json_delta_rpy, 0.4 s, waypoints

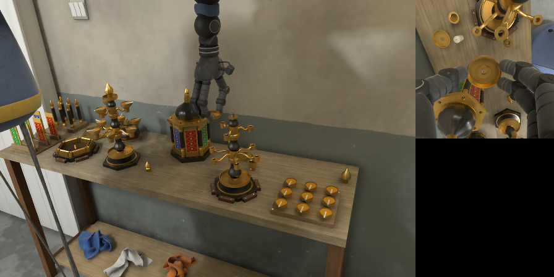R 692 -106 242, 0 0 -100, -100 -3 0, 44, tips 0 -37 176, 15 30 178, -15 31 178. Camera -69 -799 643, 65 62 -44, 67 -74 -6

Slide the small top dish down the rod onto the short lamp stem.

{"arm": {"position": {"x": -30.3, "y": -38.2, "z": 65.4}, "rotation": {"roll": -0.1, "pitch": 0.5, "yaw": -1.5}, "grip": 0.19, "thumb": {"thumb_x": 0.0, "thumb_y": 10.9, "thumb_z": -2.4}, "index": {"index_x": 0.0, "index_y": -8.1, "index_z": -2.0}, "middle": {"middle_x": 0.0, "middle_y": -6.4, "middle_z": -1.9}}}
